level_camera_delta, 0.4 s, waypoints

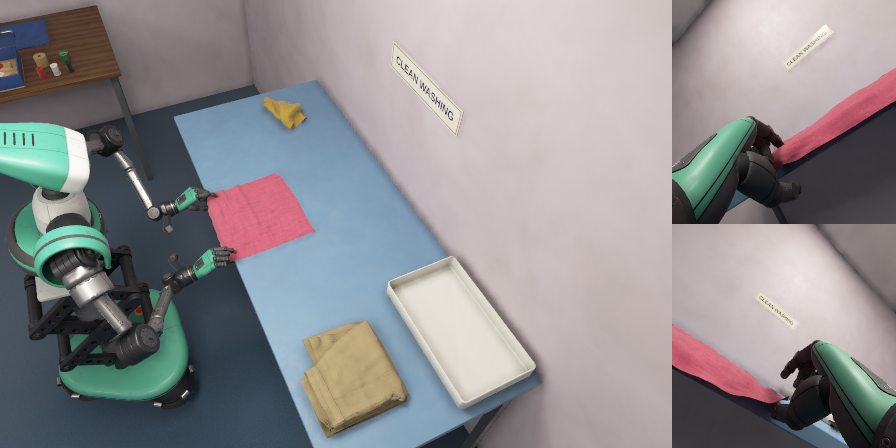R -342 1501 1073, 83 41 38, 38 -91 17, 20, tips 15 23 124, 15 72 125, 7 44 74, -10 40 66, -21 39 59. L -462 1537 1366, 77 52 36, -47 85 -22, 29, tips 15 -17 125, 15 -78 125, 6 -44 74, -10 -40 66, -21 -39 60. Base. Camera 2320, 2 77 63, 100 -2 0

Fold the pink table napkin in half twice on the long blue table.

R500500500t500500500i500500500m500500500r500500500l500500500 L502500502500500501497t500500500i501506500m500500500r500500500l500500499 B500500500
